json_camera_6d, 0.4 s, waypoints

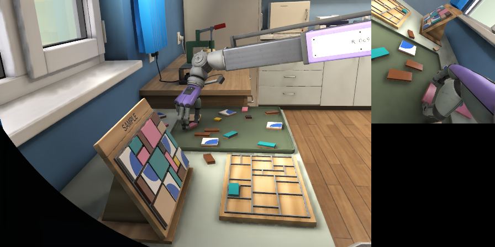R 19 0 1202, 4 94 34, -59 29 -75, 47, tips 16 17 122, 23 79 123, 7 78 123, -8 29 69, -16 30 60. Base. Camera 1205, -4 -94 -33
{"arm": {"position": [0.019, 0.000, 1.202], "rotation": [0.806, 0.167, -0.568, -0.590, 0.294, -0.752], "gripper": 0.047, "thumb": [0.016, 0.017, 0.122], "index": [0.023, 0.079, 0.123], "middle": [0.007, 0.078, 0.123], "ring": [-0.008, 0.029, 0.069], "little": [-0.016, 0.030, 0.060]}, "base": [0.000, 0.000, 0.000]}

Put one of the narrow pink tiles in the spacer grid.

{"arm": {"position": [0.018, -0.021, 1.195], "rotation": [0.806, 0.167, -0.568, -0.590, 0.294, -0.752], "gripper": 0.032, "thumb": [0.016, 0.028, 0.120], "index": [0.024, 0.077, 0.122], "middle": [0.006, 0.069, 0.121], "ring": [-0.008, 0.028, 0.064], "little": [-0.016, 0.031, 0.058]}, "base": [0.000, 0.000, 0.000]}
